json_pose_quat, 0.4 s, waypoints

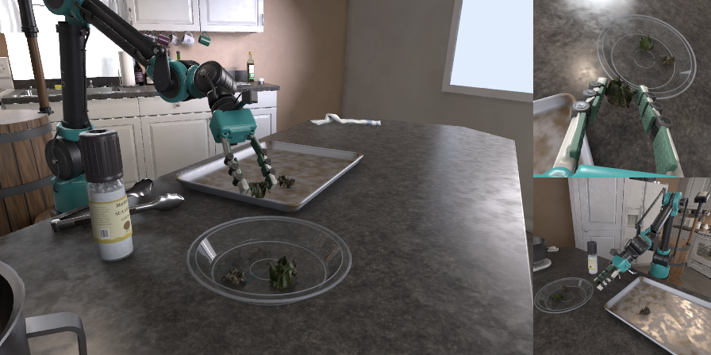R 871 -232 94, 57 -49 -66, -64 -77 1, 47. Camera 1133 -867 338, -34 88 -33, 93 35 0
{"arm": {"position": [0.871, -0.232, 0.094], "rotation": [0.144, 0.857, -0.311, 0.386], "gripper": 0.047}}

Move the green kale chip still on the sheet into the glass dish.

{"arm": {"position": [0.901, -0.349, 0.080], "rotation": [0.158, 0.845, -0.335, 0.386]}}
